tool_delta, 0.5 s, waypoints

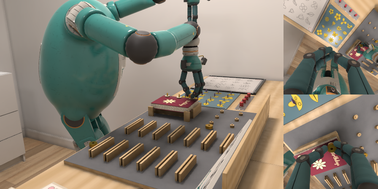R 178 285 1038, 1 100 -4, 62 -4 -78, 14, tips 0 -15 145, 12 15 147, -12 16 147. L 229 38 1281, 0 100 0, 1 0 -100, 0, tips 0 5 144, 12 -4 147, -12 -4 147. Base. Camera 375, -1 26 97, 100 5 0

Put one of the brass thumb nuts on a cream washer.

R503501500501496618487t500512495i500493498m500488495 L500500500t500500499i500503499m500503499 B500500500
